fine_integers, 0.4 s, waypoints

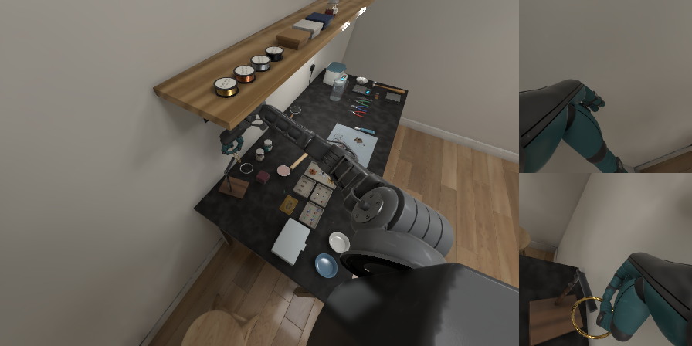R 524 -448 214, 5 5 -100, 57 82 7, 0, tips 18 38 106, 19 52 108, 6 45 62, -10 43 55. L 554 319 265, 1 0 -100, -100 0 -1, 96, tips 15 12 123, 21 -106 124, 4 -106 125, -13 -107 122. Base. Head -63 55. Camera 193 -64 773, 26 -51 -82, -89 -46 0
52421,-44802,21418,9264,29687,1011,0,1770,3784,10627,1902,5198,10819,641,4495,6232,-997,4343,5548,55402,31854,26525,-22174,22158,-13,9600,1504,1198,12309,2111,-10565,12424,396,-10618,12530,-1256,-10690,12154,0,0,0,-10912,9616

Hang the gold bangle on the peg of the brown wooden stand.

51676,-40854,20854,9265,29696,1016,26,1971,5117,9883,2211,3870,9869,637,4497,6224,-995,4347,5541,55385,31868,26519,-22174,22157,-8,9600,1502,1195,12310,2112,-10563,12425,396,-10616,12531,-1257,-10691,12154,-12,1,0,-10912,9616
